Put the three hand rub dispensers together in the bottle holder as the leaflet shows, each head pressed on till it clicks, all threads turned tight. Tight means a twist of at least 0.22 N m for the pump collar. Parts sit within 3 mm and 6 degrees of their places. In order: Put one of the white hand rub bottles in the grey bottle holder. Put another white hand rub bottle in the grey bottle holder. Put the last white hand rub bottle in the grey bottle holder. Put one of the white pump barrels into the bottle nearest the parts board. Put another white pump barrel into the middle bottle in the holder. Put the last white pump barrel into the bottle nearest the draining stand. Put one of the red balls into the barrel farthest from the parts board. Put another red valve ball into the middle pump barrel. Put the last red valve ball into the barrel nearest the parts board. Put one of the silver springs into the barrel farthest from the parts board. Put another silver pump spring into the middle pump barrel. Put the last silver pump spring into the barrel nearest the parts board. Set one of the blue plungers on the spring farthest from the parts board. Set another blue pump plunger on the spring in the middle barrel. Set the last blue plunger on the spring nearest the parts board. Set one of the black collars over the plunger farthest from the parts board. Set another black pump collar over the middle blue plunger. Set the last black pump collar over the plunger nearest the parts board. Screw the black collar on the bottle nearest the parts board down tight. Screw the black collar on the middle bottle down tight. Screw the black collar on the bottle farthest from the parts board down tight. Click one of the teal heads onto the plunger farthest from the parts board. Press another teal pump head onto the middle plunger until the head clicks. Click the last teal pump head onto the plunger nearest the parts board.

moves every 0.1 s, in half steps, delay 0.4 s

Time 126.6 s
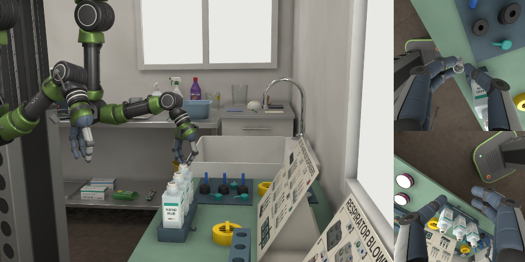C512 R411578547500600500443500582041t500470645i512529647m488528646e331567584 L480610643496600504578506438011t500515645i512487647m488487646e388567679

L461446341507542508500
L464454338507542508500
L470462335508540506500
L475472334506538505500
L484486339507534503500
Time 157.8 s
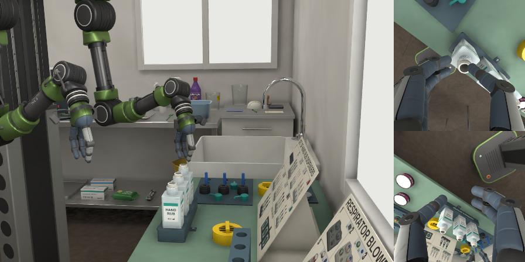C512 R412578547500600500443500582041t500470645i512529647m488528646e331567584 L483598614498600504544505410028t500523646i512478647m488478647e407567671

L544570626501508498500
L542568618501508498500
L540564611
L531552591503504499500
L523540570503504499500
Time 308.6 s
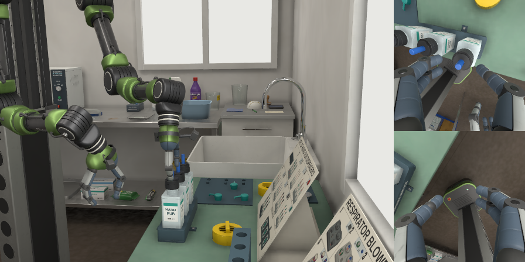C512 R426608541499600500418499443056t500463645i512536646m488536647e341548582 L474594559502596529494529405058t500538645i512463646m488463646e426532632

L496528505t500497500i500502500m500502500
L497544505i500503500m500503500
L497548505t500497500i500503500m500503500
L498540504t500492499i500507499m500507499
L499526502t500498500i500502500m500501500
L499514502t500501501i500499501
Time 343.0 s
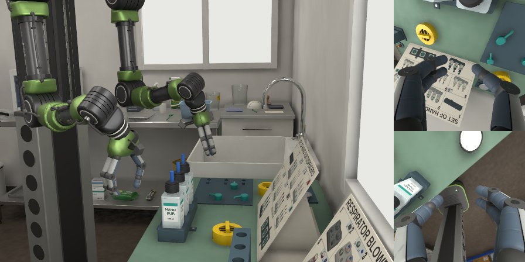C512 R445593520500600500431500427056t500463645i512536646m488536647e376548571 L505594610527591469503531595041t500530645i512472647m488472647e429548671

L504530524472402522500
L505530522476402524500
L505530522478402525500
L507532523481402527500
L506534525484402530500
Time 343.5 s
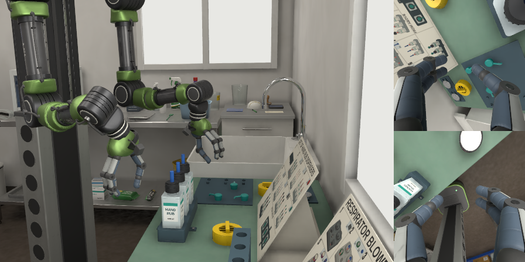C512 R445593520500600500431500427056t500463645i512536646m488536647e376548571 L507601615538588471437548561042t500530645i512471647m488472647e428548672

L508538526489404534500
L510542527491406538500
L512546527496406542500
L513552530500406544500
L513556530500408539500
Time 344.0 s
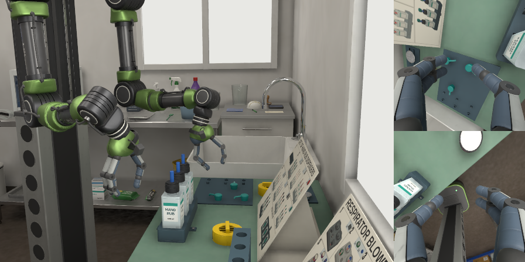C512 R445593520500600500431500427056t500463645i512536646m488536647e376548571 L509608620537592485407537493042t500530645i512471647m488472647e429548672

L512562532501412531500
L509560528502426521500
L506552525501444512500
L502540519501466503500
L500528513
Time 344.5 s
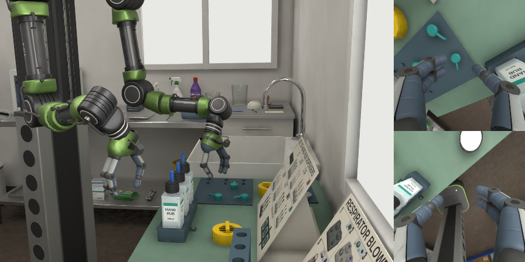C512 R445593520500600500431500427056t500463645i512536646m488536647e376548571 L511619626512599501428510431042t500530645i512471647m488472647e437548669

L499516506
hold
L499502502
hold
hold
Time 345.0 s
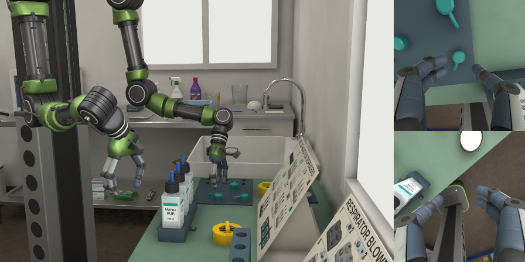C512 R445593520500600500431500427056t500463645i512536646m488536647e376548571 L512629631501600504459504409042t500530645i512471647m488472647e439548669

hold
hold
L498498499
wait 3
L497514501t500497500i500503500m500502500
L496532500497498501500t500492499i500506499m500506499
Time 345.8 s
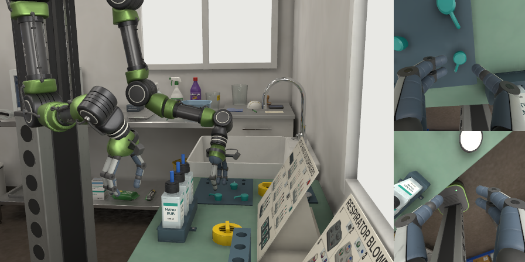C512 R445593520500600500431500427056t500463645i512536646m488536647e376548571 L512631632502600505460505408042t500530645i512471647m488472647e440548669

L495548502t500497500i500503500m500502500
L497552503t500491498i500508498m500509498
L499542502t500502500i500499500m500499500
L500530500
hold
Lt500502501
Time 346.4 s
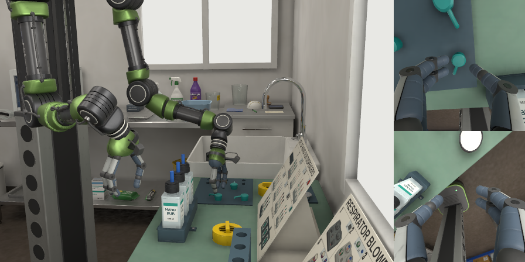C512 R445593520500600500431500427056t500463645i512536646m488536647e376548571 L512635631501600504461504408033t500525645i512475646m488475646e441547668

L497500501
hold
hold
Lt500495500i500504500m500504500
hold
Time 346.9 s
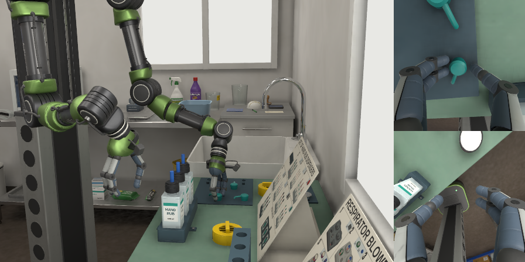C512 R445593520500600500431500427056t500463645i512536646m488536647e376548571 L512642631501600503461504408036t500527645i512474646m488474646e444547668

Lt500495500i500504500m500504500
Lt500495500i500504500m500504500
Lt500495500i500504500m500504500
Lt500495500i500504500m500504500
Lt500494498i500504499m500504499
Lt500481491i500514495m500514495
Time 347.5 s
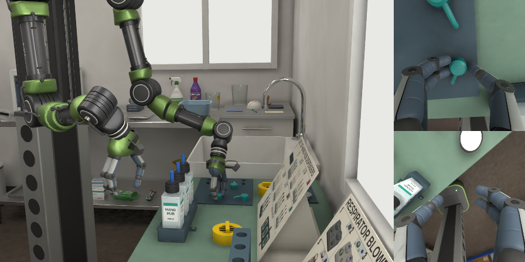C512 R445593520500600500431500427056t500463645i512536646m488536647e376548571 L512642631501600503461504408027t500522645i512478646m488478646e444547668

Lt500469483i500524490m500524490
Lt500467480i500528487m500528487
L500488500t500469482i500529487m500529487
L500472500t500470483
L503458495
L509450484500498500500
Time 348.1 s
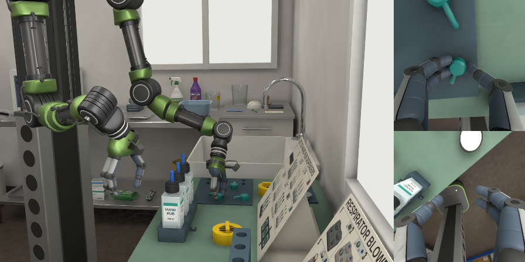C512 R445593520500600500431500427056t500463645i512536646m488536647e376548571 L512642631501600503461504408020t500517644i512480646m488480646e444547668

L512440464500494500500
L511422437500490500500
L498406413500486500500
L483396398500482500500
L467394390500480500500
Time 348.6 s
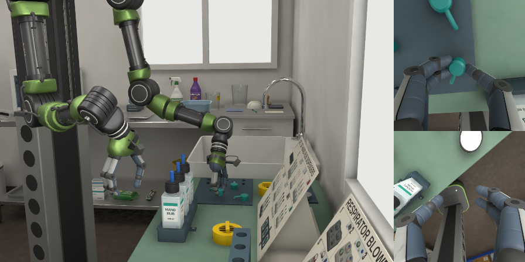C512 R445593520500600500431500427056t500463645i512536646m488536647e376548571 L513636630501600503461504408019t500516643i512480646m488480646e442547668

L454394389500478500500
L445396389500478500500
L439400388497476501500
L435404389497476501500
L428410388497476501500
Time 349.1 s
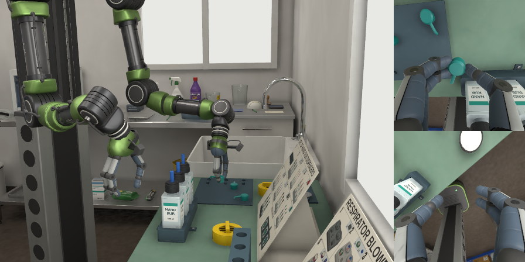C512 R445593520500600500431500427056t500463645i512536646m488536647e376548571 L513619615501600504470504405019t500516643i512480646m488480646e440547666

L422416387499476502500t500471484i500530486m500529486
L413424387499478502500
L404438392499480502500
L397456398498482499500
L401480417498484499500
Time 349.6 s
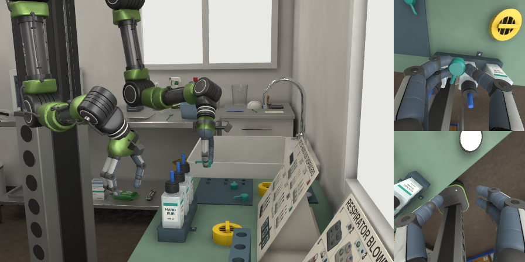C512 R445593520500600500431500427056t500463645i512536646m488536647e376548571 L499595588501600504488504401019t500516643i512480646m488480646e438547662

L417502442
L438516467499494502500
L459518483
L478514494
hold
